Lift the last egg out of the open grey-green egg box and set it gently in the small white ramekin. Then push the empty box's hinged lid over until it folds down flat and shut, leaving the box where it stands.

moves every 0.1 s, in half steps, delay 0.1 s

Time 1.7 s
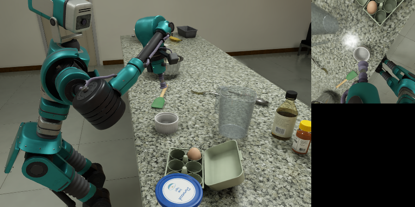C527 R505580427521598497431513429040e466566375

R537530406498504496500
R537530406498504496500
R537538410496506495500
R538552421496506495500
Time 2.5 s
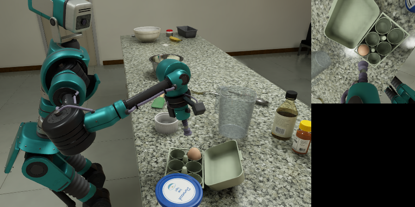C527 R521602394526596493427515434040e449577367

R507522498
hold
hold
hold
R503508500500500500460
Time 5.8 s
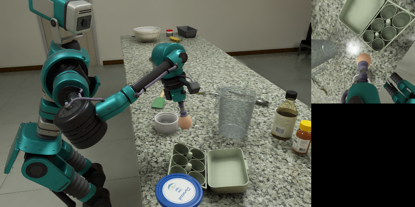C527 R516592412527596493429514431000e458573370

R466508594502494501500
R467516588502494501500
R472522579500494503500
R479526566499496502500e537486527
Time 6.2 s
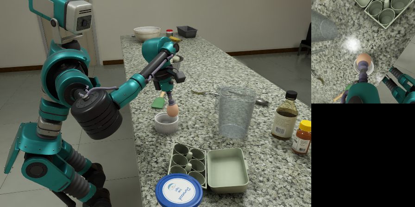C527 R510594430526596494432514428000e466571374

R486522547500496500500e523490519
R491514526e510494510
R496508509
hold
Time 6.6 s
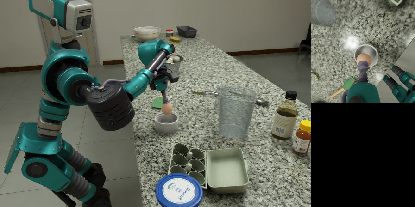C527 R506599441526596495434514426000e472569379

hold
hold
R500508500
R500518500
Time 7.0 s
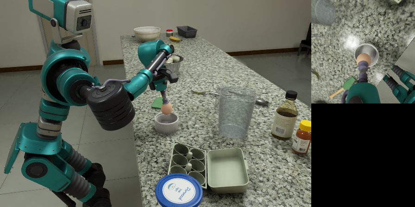C527 R506599441526596495434514426000e472569379

R500530500
R500538500
R498540499
R498536499
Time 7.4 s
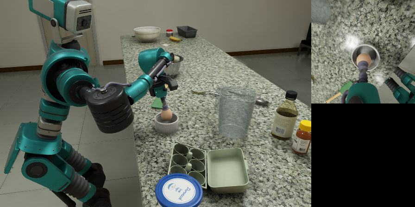C527 R506608441526597495434513426000e471571378

R500524500
R500514500
R500510500
R500506500
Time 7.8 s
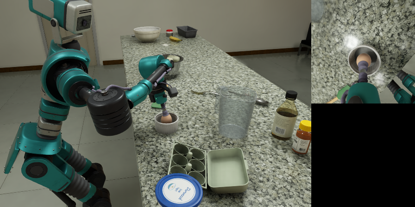C527 R506612441526597495434513426000e471572378

R500504500
hold
hold
R501502498500500500530
hold
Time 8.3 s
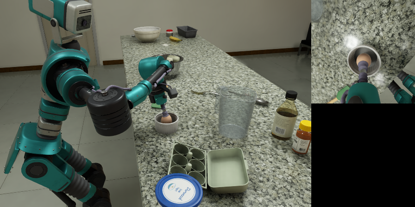C527 R506612441526596495434514426000e471572377

hold
hold
hold
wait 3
R499494502
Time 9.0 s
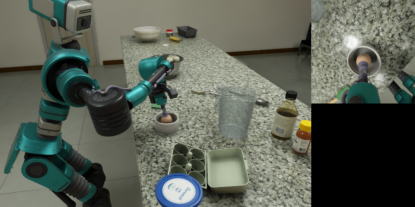C527 R506612441526596495434514426040e471572377

R497486500
R502474494
R510464483
R525460466
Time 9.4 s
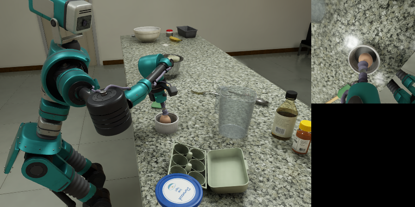C527 R506609441526596495434514426040e471572377

R544462448
R556470434497502500500
R562484429
R566494427
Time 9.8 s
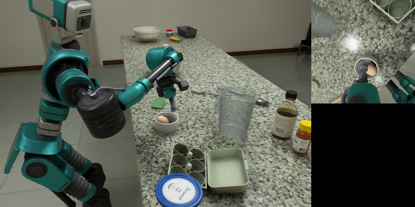C527 R515601430526596494433513427040e467572375

R566498424
R565500426
R565500426497500498500
R567500425
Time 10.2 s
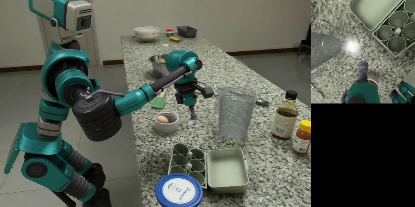C527 R531600412525597494433513427040e465573374

R566502427498502499500
R566502427498502499500
R566500427
R566500427
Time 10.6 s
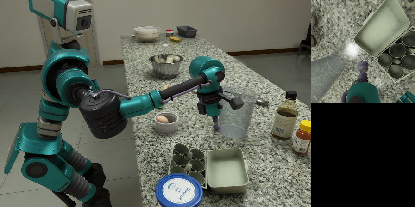C527 R544600397525596493433512427040e469572376

R567500425497502498500
R563510432e542482534
R552524444
R535538459
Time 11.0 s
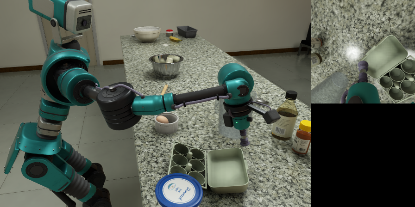C527 R559602379526596492432512428040e479569385

R517556480
R505552494497500498500
R498538499
R499522502
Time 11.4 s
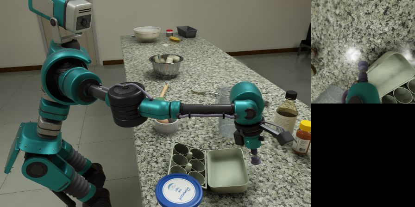C527 R563611375526596491432511427040e481572386

hold
hold
hold
R493502500
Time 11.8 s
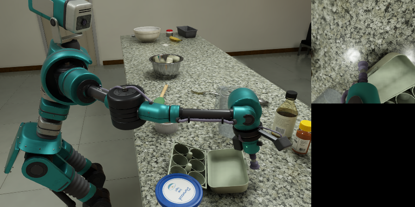C527 R562614375527596490432512427040e480573385

R484502501
R482496501
R482488501
R480474503
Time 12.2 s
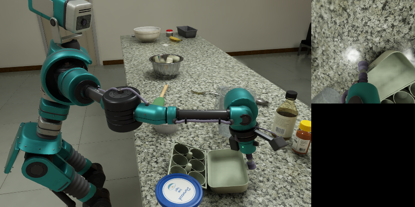C527 R560614375527596490432511427040e478573383

R476460505
R468448506
R458438506
R446436510
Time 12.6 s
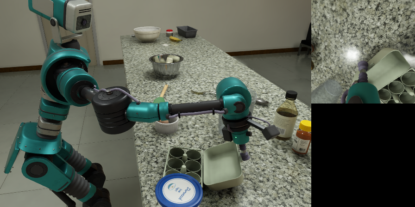C527 R554606376527596490432512427040e473572379

R432440512
R418454514499502502500
R405472517
R400494518e427530468
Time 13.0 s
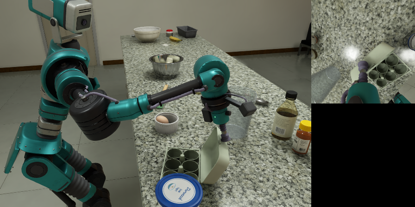C527 R539593379527596489432511428040e462572372

R400514518500500503500
R407528516
R418538514499500502500
R432552512
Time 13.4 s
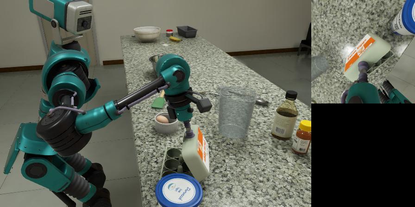C527 R518595382527596489432511428040e445578366

R443560510500500503500
R457556508
R471550506500500503500
R482542504
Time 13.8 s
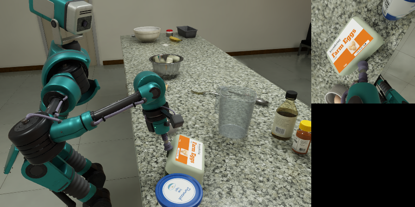C527 R504608385526596488431509428040e429581364

R489532502
R494518501
hold
hold
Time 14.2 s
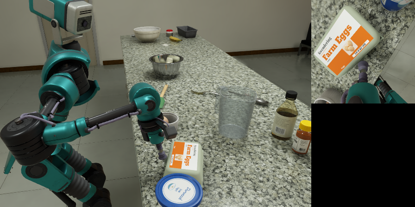C527 R502613385526596488431509428040e427581364

hold
R500486500
R500470500
R500448500
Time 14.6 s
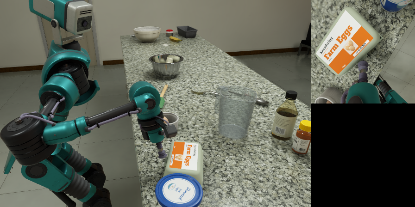C527 R502611385525596488431509428040e427581364

R500428500
R500418500
R500420500
R501440498e517478500
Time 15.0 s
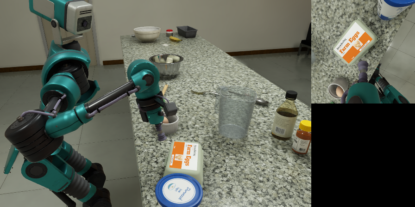C527 R502595385526596488431509428040e431579364

R503464500e506478499
R502484501e504484501
Re500494500
hold
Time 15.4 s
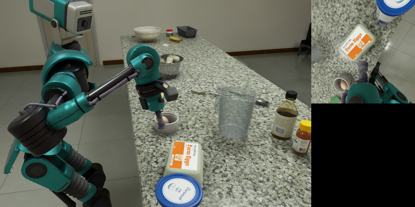C527 R502588385525596488431509428040e433575364

hold
hold
hold
hold
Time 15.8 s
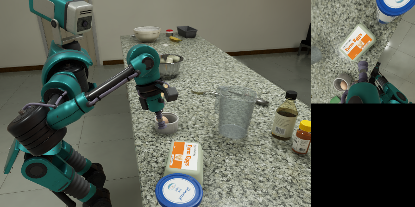C527 R502588385525596488431509428040e433575364

hold
hold
hold
hold
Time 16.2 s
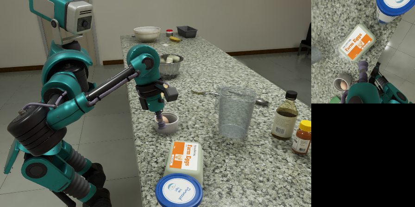C527 R502588385525596488431509428040e433575364

done
